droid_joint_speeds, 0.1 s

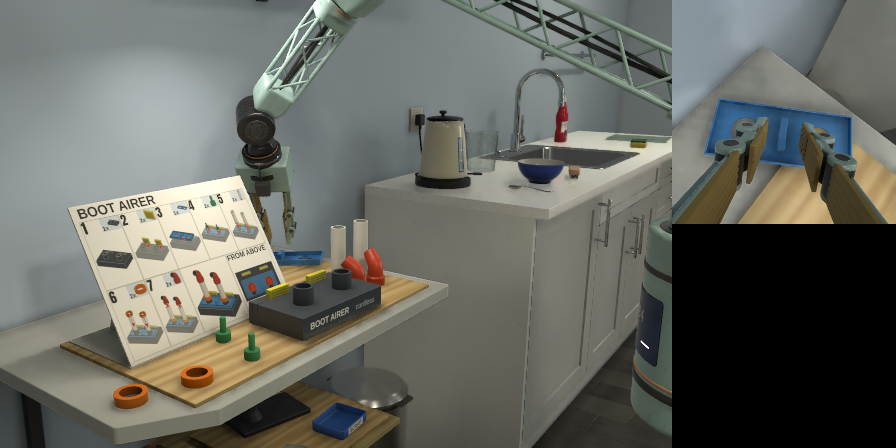R joints 16 59 80 -43 42 -77, 917 -409 87, -1 -48 -88, -100 -6 4, 42. Torso joints 179. Base. Camera 486 1211 518, 17 -96 -24, -99 -17 0

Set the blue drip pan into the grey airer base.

[0.03, 0.14, -0.05, -0.07, -0.08, 0.07, 0.82, 0.000, 0.000, 0.000, 0.00]
